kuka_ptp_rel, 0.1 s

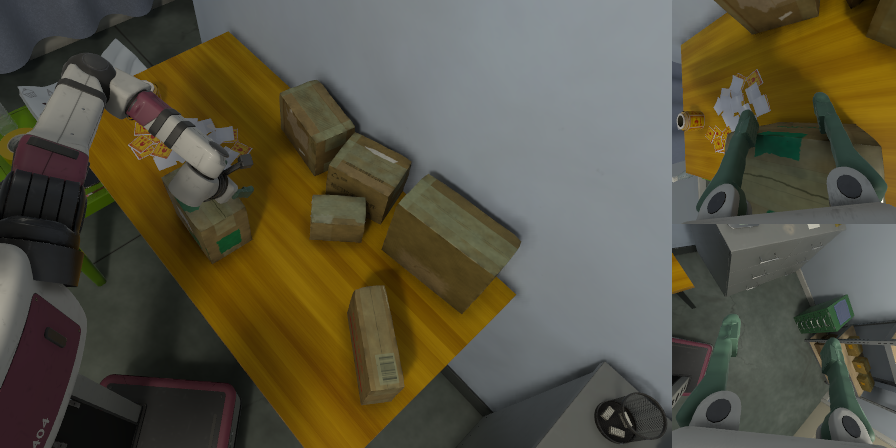R joints 45 135 130 -66 78 34, 299 -299 531, 63 -26 -73, 1 -94 35, 100. L joints -31 81 125 -152 83 85, 224 515 148, 16 63 -76, 77 -57 -31, 70. Torso joints 783. Camera 435 -90 1025, 3 50 -86, 100 6 7

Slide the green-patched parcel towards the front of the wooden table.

R: PTP_REL {A1 0.00, A2 -0.13, A3 0.01, A4 -0.09, A5 0.07, A6 0.04}
L: PTP_REL {A1 -0.17, A2 1.64, A3 0.14, A4 1.13, A5 -0.47, A6 0.97}
